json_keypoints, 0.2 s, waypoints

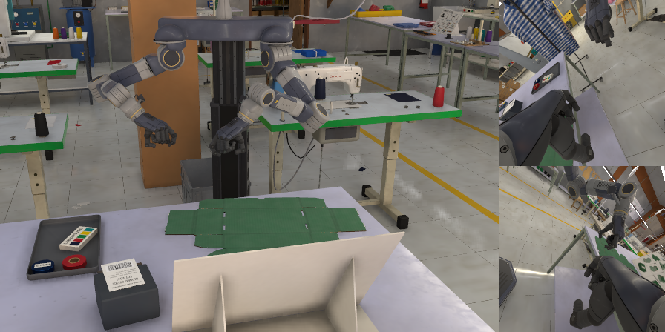R 413 -183 96, 3 16 -99, 18 97 16, 30, tips 16 16 107, 16 79 108, 6 43 74, -10 40 66, -22 39 60. L 507 65 107, 0 0 -100, -42 91 0, 30, tips 16 -15 107, 16 -78 108, 6 -44 75, -10 -40 66, -21 -39 60. Base. Camera 2185 277 732, -93 -8 -36, -8 100 0
{"right": {"points": [408.9, -201.6, 214.8, 408.7, -207.0, 92.4, 417.5, -158.3, 100.5], "thumb": [15.6, 15.9, 107.0], "index": [16.0, 78.7, 107.5], "middle": [6.3, 43.4, 74.1], "ring": [-9.7, 40.3, 65.9], "little": [-21.6, 39.4, 59.5]}, "left": {"points": [506.9, 65.2, 227.4, 496.3, 88.3, 107.4, 517.7, 42.6, 107.3], "thumb": [15.5, -15.5, 107.0], "index": [15.9, -78.4, 107.8], "middle": [6.3, -43.5, 74.7], "ring": [-9.8, -40.0, 66.4], "little": [-21.3, -39.0, 60.0]}, "base": [0.0, 0.0, 0.000]}

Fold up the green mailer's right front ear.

{"right": {"points": [409.0, -201.6, 214.8, 408.7, -206.9, 92.4, 417.5, -158.4, 100.4], "thumb": [15.5, 15.7, 107.0], "index": [15.7, 78.5, 107.7], "middle": [6.3, 43.4, 73.6], "ring": [-9.7, 40.0, 65.9], "little": [-21.4, 39.4, 59.7]}, "left": {"points": [507.2, 65.3, 227.4, 496.2, 88.5, 107.4, 517.8, 42.5, 107.3], "thumb": [15.5, -14.1, 108.4], "index": [15.8, -78.8, 108.6], "middle": [6.5, -43.2, 75.4], "ring": [-9.7, -40.1, 66.0], "little": [-21.0, -39.0, 60.3]}, "base": [20.0, 9.4, 0.010]}
